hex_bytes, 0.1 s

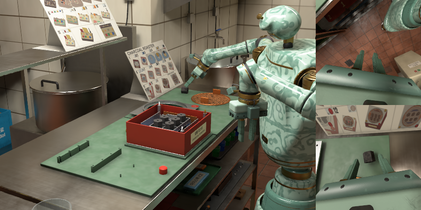R 166 645 2273, -58 79 18, 30 0 95, 57. L 278 529 1229, 0 100 0, 96 0 27, 25. Base. Camera 1567, 0 32 95, 100 1 0

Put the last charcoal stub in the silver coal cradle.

7D98018618008008007C1800800800800800800C4B800800800
